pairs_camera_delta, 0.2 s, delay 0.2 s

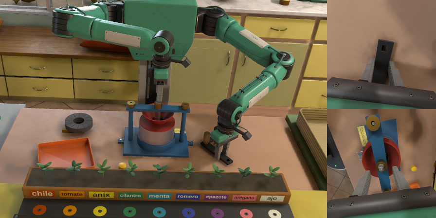R -16 -56 1473, -6 83 55, 4 56 -83, 50. L 226 178 1546, -6 82 56, -79 31 -54, 30. Base. Camera 1791, 6 -83 -56

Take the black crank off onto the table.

R: position x=+0 y=+5 z=+4 | L: position x=+0 y=+3 z=+3 rotation rx=+0.0 ry=-0.1 rz=+0.1 grip=-10 | base forward=+0 left=+0 turn_left=+0.0
